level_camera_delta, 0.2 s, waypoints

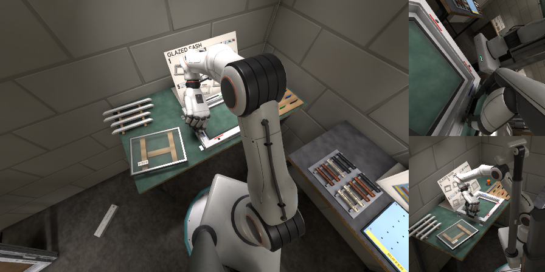R -51 634 407, -32 93 -20, 49 -2 -87, 28, tips 22 33 177, 22 101 178, 9 64 89, -14 60 80, -31 60 72. Base. Camera 698, 0 87 48, 100 0 0

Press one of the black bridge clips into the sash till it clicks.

R500499500509500484485t502512498i501490498m500500500r500500499l501500500 B500500500
